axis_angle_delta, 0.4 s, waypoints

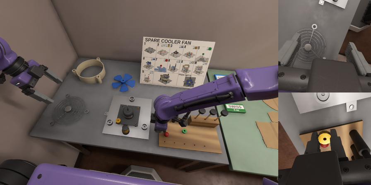R 363 -56 66, 0 0 -100, 100 -4 0, 24. L 382 396 273, 6 -37 -93, -99 -17 1, 94. Base. Head 8 54. Camera 123 10 681, 58 8 -81, 13 -99 0

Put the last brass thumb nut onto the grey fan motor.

right position: 2.5 3.5 0.5; rotation: 0.01 0.00 1.00 55.6; gripper: 1.8
left position: 0.0 0.0 0.0
